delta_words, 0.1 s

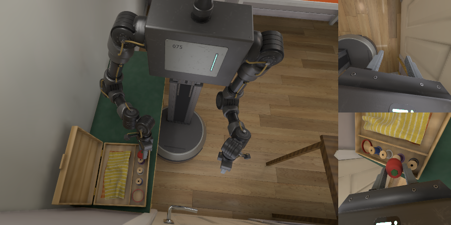R -108 1045 240, -12 89 -44, -43 35 83, 43. L 322 1047 178, 8 98 -20, -33 -16 -93, 60. Base. Camera 1155, 3 91 42, 100 -3 0

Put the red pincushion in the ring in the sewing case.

R left 1 near 10 tipaway 1 cw 2 tipright 1 close 5 L right 0 B500500500
